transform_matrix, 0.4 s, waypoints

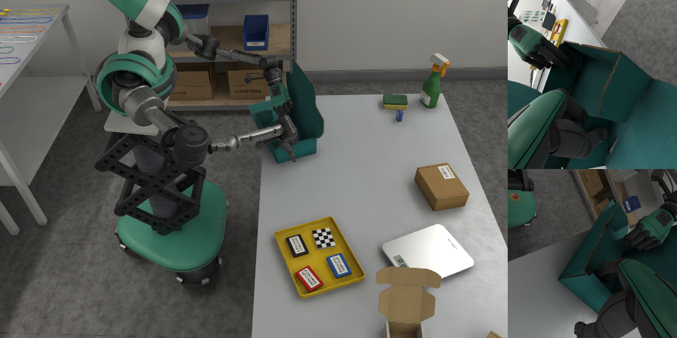R 541 -144 800, 31 3 -95, -34 94 -9, 60, tips 15 12 125, 24 87 125, 6 85 125, -10 40 65, -21 39 59. L 520 92 784, 36 2 -93, -3 100 0, 0, tips 26 -42 123, 17 -49 124, 6 -45 61, -10 -43 56, -22 -42 50. Base. Camera 534 -1372 1917, -8 71 -70, 100 5 -6
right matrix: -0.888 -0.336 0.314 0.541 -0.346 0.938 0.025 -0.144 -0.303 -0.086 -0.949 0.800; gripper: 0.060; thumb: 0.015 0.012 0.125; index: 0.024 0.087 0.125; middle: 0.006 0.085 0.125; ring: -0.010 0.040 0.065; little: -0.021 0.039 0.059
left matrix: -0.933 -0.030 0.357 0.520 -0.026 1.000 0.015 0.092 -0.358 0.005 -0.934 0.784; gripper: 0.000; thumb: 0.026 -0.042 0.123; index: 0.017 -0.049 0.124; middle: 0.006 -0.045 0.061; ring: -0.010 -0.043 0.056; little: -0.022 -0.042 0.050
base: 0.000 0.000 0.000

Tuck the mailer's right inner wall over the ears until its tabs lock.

right matrix: -0.883 -0.356 0.307 0.549 -0.364 0.931 0.035 -0.137 -0.298 -0.081 -0.951 0.798; gripper: 0.048; thumb: 0.015 0.013 0.124; index: 0.024 0.079 0.126; middle: 0.006 0.080 0.125
left matrix: -0.939 -0.031 0.343 0.517 -0.026 1.000 0.017 0.093 -0.343 0.007 -0.939 0.765; thumb: 0.021 -0.077 0.103; index: 0.025 -0.017 0.102; middle: 0.006 -0.045 0.062; little: -0.022 -0.042 0.051
